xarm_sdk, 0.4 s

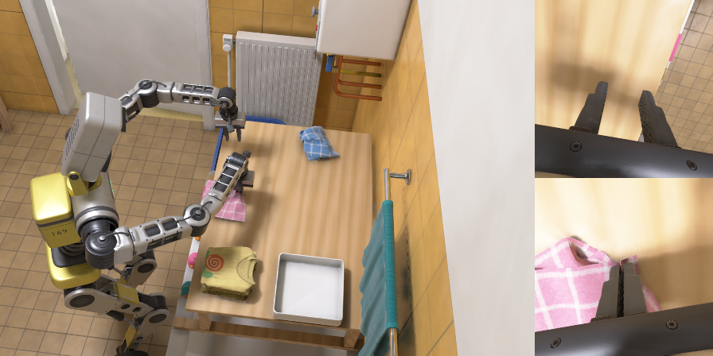R 557 68 836, 7 16 -98, 90 -43 0, 3. L 588 244 937, 10 -5 -99, -90 43 -11, 36. Base. Camera 180 -1132 2484, 24 58 -78, 94 -33 4
right.set_servo_cartesian([557.5, 67.5, 836.0, -179.8, -10.1, 64.5])
right.set_gripper_position(23)
left.set_servo_cartesian([588.2, 243.8, 937.3, -173.8, 0.1, -115.8])
left.set_gripper_position(280)
base.move(0.0, 0.0, 0.0)

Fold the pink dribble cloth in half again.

right.set_servo_cartesian([557.6, 64.6, 847.7, -179.9, -9.9, 64.4])
right.set_gripper_position(12)
left.set_servo_cartesian([588.6, 243.8, 937.1, -173.8, 0.0, -115.8])
